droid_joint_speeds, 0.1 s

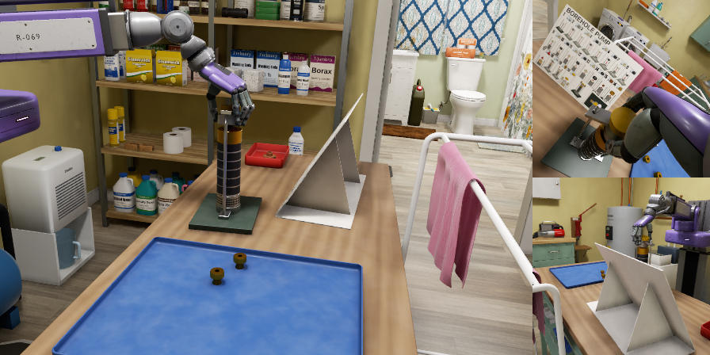R joints -20 95 17 -6 -58 20, 626 217 253, 0 11 -99, 100 6 0, 49, tips 16 15 122, 22 78 123, 3 79 124, -13 71 119, -28 73 108. Torso joints 705. Base. Camera 908 -838 503, -17 92 -34, 98 19 5

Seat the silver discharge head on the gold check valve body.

[0.00, 0.01, 0.000, 0.00, -0.01, 0.00, 0.64, 0.003, -0.010, 0.010, 0.000, 0.000, 0.000, -0.006, 0.011, 0.001, 0.000, 0.000, 0.000, 0.000, 0.000, 0.000, 0.000, 0.000, 0.000, 0.00]
